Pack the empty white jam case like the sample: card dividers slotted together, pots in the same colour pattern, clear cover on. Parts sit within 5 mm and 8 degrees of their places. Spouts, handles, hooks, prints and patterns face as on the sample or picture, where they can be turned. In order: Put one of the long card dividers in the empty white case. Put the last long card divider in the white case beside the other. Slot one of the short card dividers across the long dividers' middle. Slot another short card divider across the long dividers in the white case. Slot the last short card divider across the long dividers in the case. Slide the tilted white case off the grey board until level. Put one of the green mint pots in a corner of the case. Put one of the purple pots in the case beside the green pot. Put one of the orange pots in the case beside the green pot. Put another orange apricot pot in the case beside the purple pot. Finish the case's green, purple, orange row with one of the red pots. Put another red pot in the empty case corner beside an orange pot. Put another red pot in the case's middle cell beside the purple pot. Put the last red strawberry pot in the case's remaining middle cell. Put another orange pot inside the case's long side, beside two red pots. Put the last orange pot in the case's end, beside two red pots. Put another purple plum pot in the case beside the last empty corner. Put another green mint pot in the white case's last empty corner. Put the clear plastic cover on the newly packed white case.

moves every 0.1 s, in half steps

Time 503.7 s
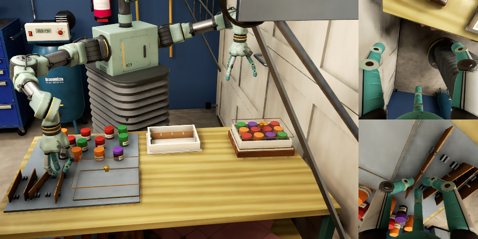C527 R398678502501600500401501488021t500481647i516509647m484509647e357605559 L569635637500600500438500421142t500582647i571459647m429459647e568586707

R501516503
R499520504
R499518504
R501514503t500505500i497498500m504498500
R501508503i496498500m505498500
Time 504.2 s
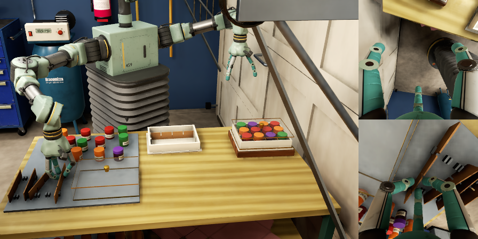C527 R398682502500600500401500488018t500483647i515509647m485508647e358607558 L569635637500600500438500421142t500582647i571459647m429459647e568586707

R501504503t500506500i496498500m505498500
R501502503t500505500i496497500m505497500
Rt500505500i496497500m505497500
Rt500505500i496497500m505497500
Rt500501500i495497500m501499500
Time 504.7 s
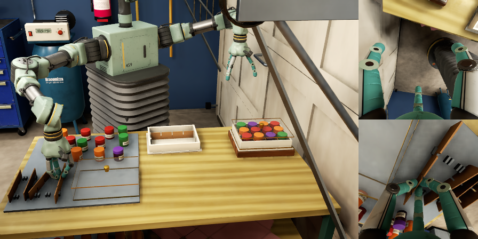C527 R398683502500600500401500488005t500490648i510506647m491506648e358607558 L569635637500600500438500421142t500582647i571459647m429459647e568586707

Rt500500499i495497499m500499499
Ri494496499
Rt500508497i494496496m508495496
Rt500513495i489493492m514492493
R499486504t500516492i484490488m518489489
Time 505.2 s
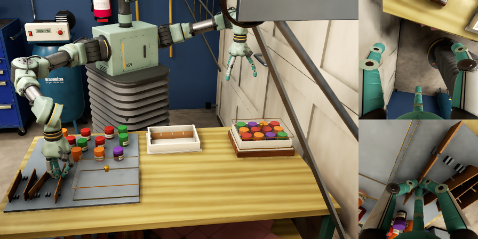C527 R398683502500600500401500488001t500491647i506505647m494505646e358607558 L569635637500600500438500421142t500582647i571459647m429459647e568586707

R499466504
R499434502i485490489
R499402502
R515388513500506500500
R542394534500514500500
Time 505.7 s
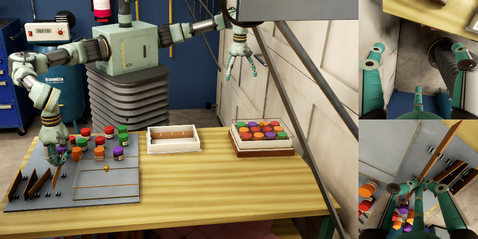C527 R399667502500600500401500489000t500491647i506505646m494505646e357602559 L569635637500600500438500421142t500582647i571459647m429459647e568586707

R575420554500526500500
R598450570500536500500
R611476579501544498500
R617490583501546498500
R619496585501548498500e556492478
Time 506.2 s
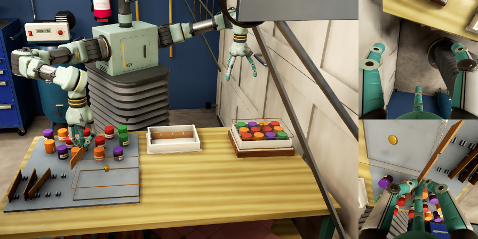C527 R420659517501600500401501517000t500491647i506505646m494505646e361598558 L569635637500600500438500421142t500582647i571459647m429459647e568586707

R619498585501548498500e565492477
R619498585501548498500e572492477
R616498585501548498500
R616498585501548498500
R617496583501550498500
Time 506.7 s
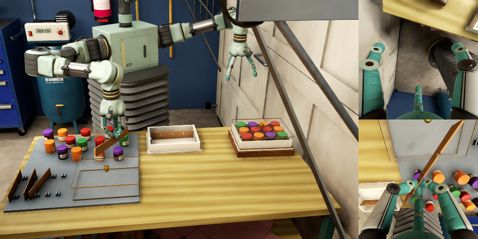C527 R446659534501600500413501549000t500491647i506505646m494505646e375597553 L569635637500600500438500421142t500582647i571459647m429459647e569585707

R617498583501550498500
R617498583502550497500
R617498583502548497500
R617496583501548498500
R617496583501548498500
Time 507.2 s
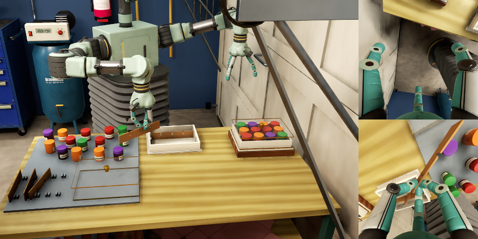C527 R471659551502600500435501576000t500491647i506505646m494505646e397598550 L569635637500600500438500421142t500582647i571459647m429459647e569585707

R616498585501548498500
R617500583501548498500
R616506582501548498500
R606522575501548498500
R588548563502548497500
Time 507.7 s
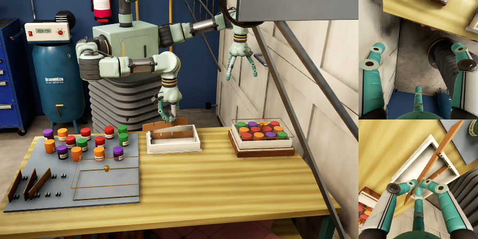C527 R495661568502600500465501594000t500491647i506505646m494505646e423601554 L569635638500600500438500421142t500582647i571459647m429459647e568585708

R560564546502546497500
R533562525502540497500
R514546512501528498500
R502524504
R499508502500506500500
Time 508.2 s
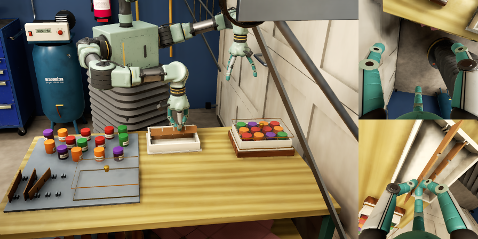C527 R502672572503600501487500599000t500491647i506505646m494505646e431610556 L569635638500600500438500421142t500582647i571459647m429459647e568585708

hold
R497498501
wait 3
R496498499
R494498498
hold
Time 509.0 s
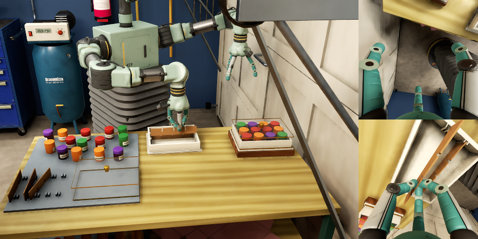C527 R502672572503600501488500599000t500491647i506505646m494505646e431610556 L569635638500600500438500421142t500582647i571459647m429459647e569585708

hold
hold
R496500499497502498500
R496502499495502497500
R494504501493502495500
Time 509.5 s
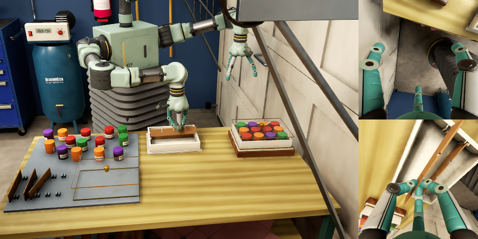C527 R502672572504600499488502599000t500491647i506505646m494505646e431610556 L569635638500600500438500421142t500582647i571459647m429459647e569585708

R496506502493500495500
R497506501495500497500
R497508501497500498500
R496508499
R494506501
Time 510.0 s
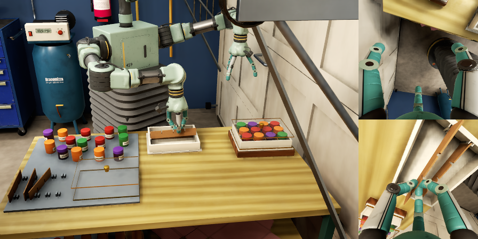C527 R501675572506600496489505599000t500491647i506505646m494505646e430612556 L569635638500600500438500421142t500582647i571459647m429459647e569585708

R494506501
R494506501
R497508501499500502500
R497510501i486490490m515488489
R500516500499500504500
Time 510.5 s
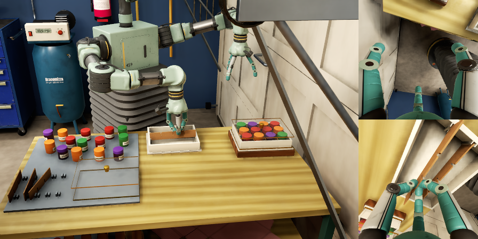C527 R501677572505600495489505599000t500491647i506505646m494505646e430613556 L569635638500600500438500421142t500582647i571459647m429459647e569585708

R500520500499500504500
R500522500499500504500
R499522502
R499520502
R497518501
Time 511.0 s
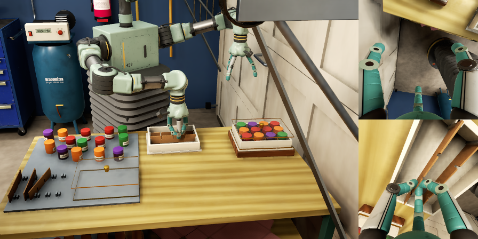C527 R501682572503600495488505599000t500491647i506505646m494505646e432615557 L569635638500600500438500421142t500582647i571459647m429459647e569585708

R497514501
R497510501
hold
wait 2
Rt500511495i489492493m512491492
R497498501t500504499i496497498m504497498
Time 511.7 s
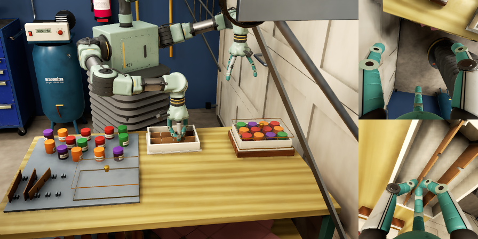C527 R501684572503600495488505599000t500491647i506505646m494505646e432617557 L569635638500600500438500421142t500582647i571459647m429459647e569585708

Rt500499500i501500500m499500500
Rt500498500i502501500m498501500
Rt500497499i503501499m497501499
R497494501t500496499i504502499m496502499
R497476501t500489499i512506500m488506500
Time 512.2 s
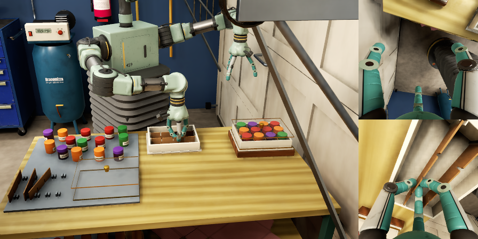C527 R501683572503600495488505599009t500486647i510507646m491507646e432617557 L569635638500600500438500421142t500582647i571459647m429459647e569585708

R494454498t500497500i505502501m495502501
R475432487500492500500t500497500i504502501m495502501
R448422474500484500500
R415436454500476500500m499500500
R393460441500468500500
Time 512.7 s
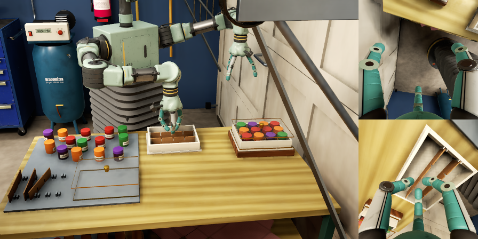C527 R493671567503600495479505598021t500481647i516510647m484510647e424608554 L570635638500600500438500421142t500582647i571459647m429459647e569585708

R380482432501464503500
R376492429501462503500
R376496429499462502500
R375498431499462502500
R375498431499462502500
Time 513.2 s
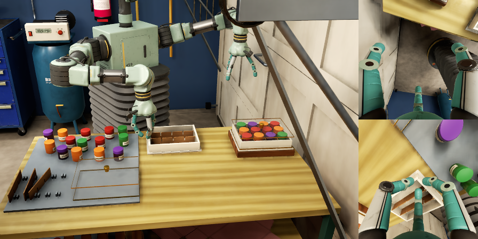C527 R467670552504600496453505588021t500481647i516510647m484509647e397605550 L569635638500600500438500421142t500582647i571459647m429459647e569585708

R374498430501462503500
R375498428501462503500
R376498429501462503500
R376498429499462502500
R376498429499462502500
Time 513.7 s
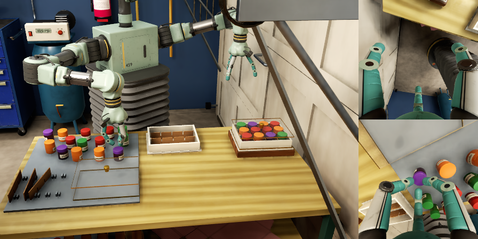C527 R441670537503600497431505572021t500481647i516510647m484509647e372604553 L569635637500600500438500421142t500582647i571459647m429459647e569585708

R375496431499462502500
R375498431501462503500
R375496431501462503500
R376498429501460503500
R378496430499460502500
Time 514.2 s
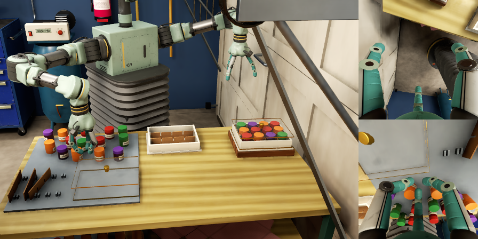C527 R414670521503600498414503550021t500481647i516510647m484509647e355604560 L569635637500600500438500421142t500582647i571459647m429459647e569585707

R378498430499460502500
R377498432499462502500
R377496432501462503500
R377496432501462503500
R378496430501460503500
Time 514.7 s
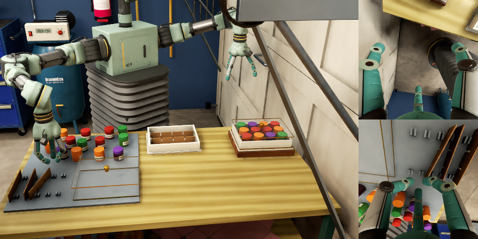C527 R388670506502600500403502525021t500481647i516510647m484509647e347606565 L569635637500600500438500421142t500582647i571459647m429459647e569585707

R378498430499460502500e510496492
R380500432499460502500e523494484
R386508436498462503500e532496481
R398520444498462503500
R426530459498466503500
